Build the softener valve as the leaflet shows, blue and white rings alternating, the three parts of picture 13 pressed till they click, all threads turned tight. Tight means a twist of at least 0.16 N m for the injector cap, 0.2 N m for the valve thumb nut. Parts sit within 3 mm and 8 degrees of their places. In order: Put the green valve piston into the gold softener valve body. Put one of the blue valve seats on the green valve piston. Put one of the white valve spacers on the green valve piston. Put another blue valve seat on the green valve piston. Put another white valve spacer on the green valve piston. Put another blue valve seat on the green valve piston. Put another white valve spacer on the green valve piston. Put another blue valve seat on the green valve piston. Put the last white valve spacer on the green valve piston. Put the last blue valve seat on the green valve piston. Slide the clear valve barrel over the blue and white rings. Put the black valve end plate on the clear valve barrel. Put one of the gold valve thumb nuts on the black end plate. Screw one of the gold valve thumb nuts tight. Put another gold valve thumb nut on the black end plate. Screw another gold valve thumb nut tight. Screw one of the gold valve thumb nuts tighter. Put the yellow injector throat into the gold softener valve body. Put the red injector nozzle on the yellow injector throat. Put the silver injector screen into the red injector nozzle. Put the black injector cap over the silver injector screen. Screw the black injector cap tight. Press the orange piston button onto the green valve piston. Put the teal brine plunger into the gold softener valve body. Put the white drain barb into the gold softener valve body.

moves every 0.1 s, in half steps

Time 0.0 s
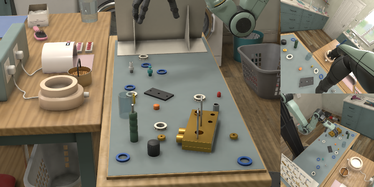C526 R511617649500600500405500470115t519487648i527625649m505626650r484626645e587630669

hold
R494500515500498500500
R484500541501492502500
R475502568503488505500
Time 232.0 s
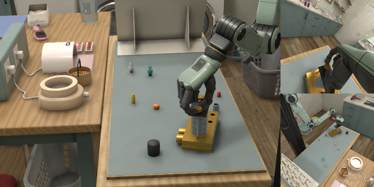C526 R536663557499600502411500454007t517537629i529574632m508554584r486550575e604638641

Rt508506497i496493497
hold
Rt503499499i499501499
Rt501497499i500504499
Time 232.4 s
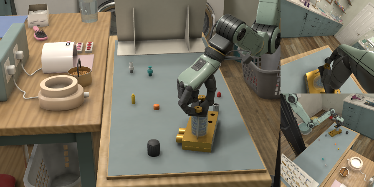C526 R536663557499600502411500454010t523535629i524575631m508554584r486550575e604638641

Rt500497499i501504499
Rt495499500i505502500
Rt489501500i510498500
Rt486503500i512495500
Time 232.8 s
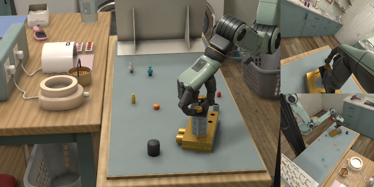C526 R536663557499600502411500454013t517533629i530578631m508554584r486550575e604638641

Rt490504500i508494500
Rt497506500i503494500
Rt503508499i497492498
Rt506509498i495491497
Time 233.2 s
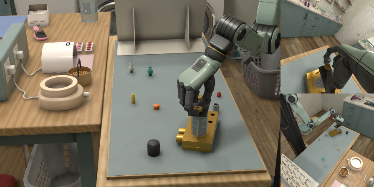C526 R536663557499600502411500454003t509539629i537570630m508554584r486550575e604638641

Rt507506499i496494498
Ri496495498
Rt507504498i495495497
Rt508504498i495495497
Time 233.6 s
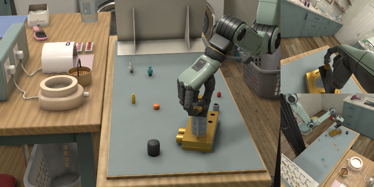C526 R536663557499600502411500454003t512539630i535570631m508554584r486550575e604638641

Rt508504497i494496496
Rt509505497i494496497
Rt509506497i494495497
Rt508506497i495494497
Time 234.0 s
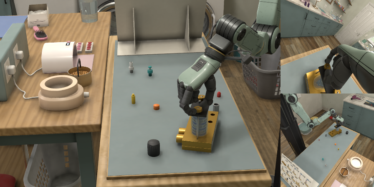C526 R536663557499600502411500454008t518537630i528574631m508554584r486550575e604638641

Rt507506497
Rt503499499i499500499
Rt502498499i500503500
Rt501498499i501504499
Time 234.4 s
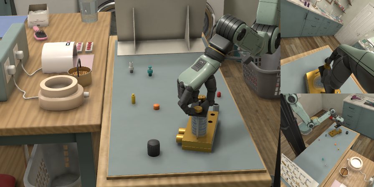C526 R536663557499600502411500454011t523534629i524576631m508554584r486550575e604638641

Rt497499499i503503499
Rt491500500i508500500
Rt487502500i512496500
Rt488504500i511495500
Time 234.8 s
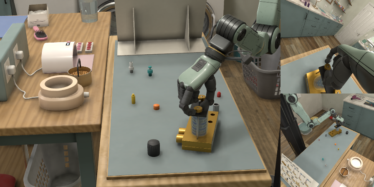C526 R536663557499600502411500454012t514534629i533577631m508554584r486550575e604638641

Rt494505500i505494500
Rt501507499i499493499
Rt505509499i495491498
Rt507507499i495493498
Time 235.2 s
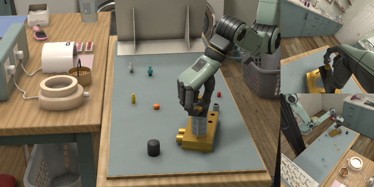C526 R536663557499600502411500454003t510540629i537569631m508554584r486550575e604638641

hold
Rt507505498i495495497
Rt507505497
Rt508505497i494495496
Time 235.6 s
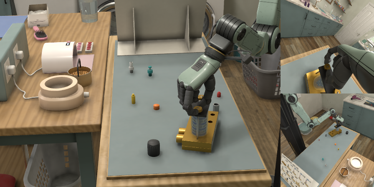C526 R536663557499600502411500454005t513538630i534571631m508554584r486550575e604638641

Rt509505497i494495497
Rt509506497i494495497
Rt508506497i495494497
Rt507506497
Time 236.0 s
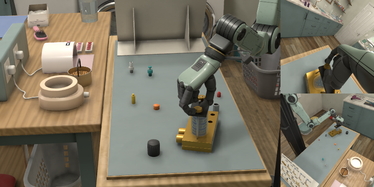C526 R536663557499600502411500454008t520536630i526574632m508554584r486550575e604638641

Rt503499499i497500499
Rt502499499i499502499
Rt501498499i500504499
Rt499498500i502503500
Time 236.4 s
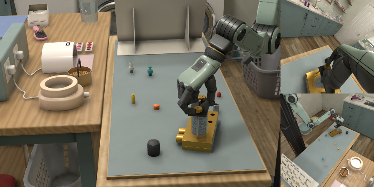C526 R536663557499600502411500454011t523534629i524576631m508554584r486550575e604638641

Rt494499500i507501500
Rt488501500i511498500
Rt487503500i512495500
Rt491504500i507494500
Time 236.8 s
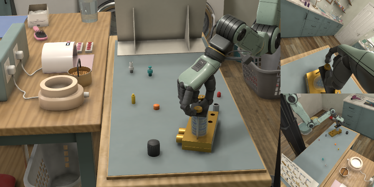C526 R536663557499600502411500454011t511534629i535576631m508554584r486550575e604638641

Rt498506499i501493499
Rt504509499i496492498
Rt506509498i495492497
Rt506506499
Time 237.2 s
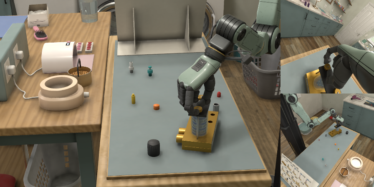C526 R536663557499600502411500454002t510540629i536569631m508554584r486550575e604638641

Rt507505498i496495497
Ri495495497
Rt508504497i494496497
Rt509504497i494496497
